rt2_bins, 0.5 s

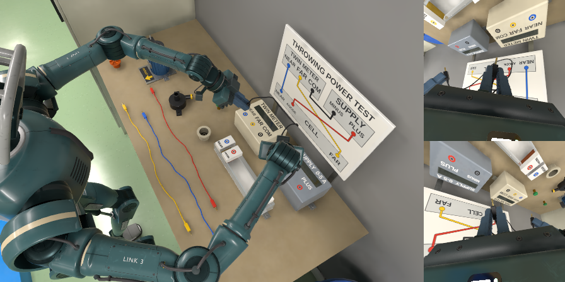R 657 -216 277, 42 42 -81, -76 65 -6, 11. L 660 -18 269, 58 -41 -70, 63 77 7, 11. Base. Camera 287 -506 1031, 23 46 -85, 88 -47 -1

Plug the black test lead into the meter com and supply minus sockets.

0 165 119 57 156 116 115 255 165 105 57 101 115 143 254 128 128 128
